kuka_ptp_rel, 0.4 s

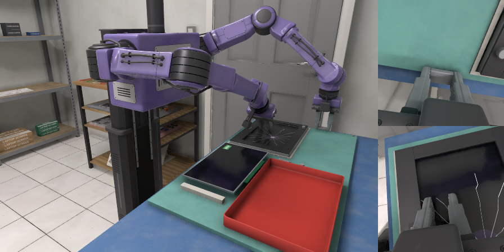R joints 92 1 70 89 -75 -35 4, 401 228 39, 0 65 -76, 100 1 0, 24. L joints 123 25 11 75 -21 -61 -61, 583 378 29, -1 11 -99, -100 -5 0, 33. Torso joints 713. Base. Camera 738 -745 400, -55 76 -35, 81 59 -1

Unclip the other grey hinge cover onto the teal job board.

R: PTP_REL {A1 -0.10, A2 -0.03, A3 0.06, A4 -0.17, A5 0.16, A6 -0.10, A7 -0.19}
R: GRIP(23.9)
L: PTP_REL {A1 -0.37, A2 -0.12, A3 0.07, A4 -0.33, A5 0.03, A6 -0.07, A7 -0.18}
L: GRIP(0.2)
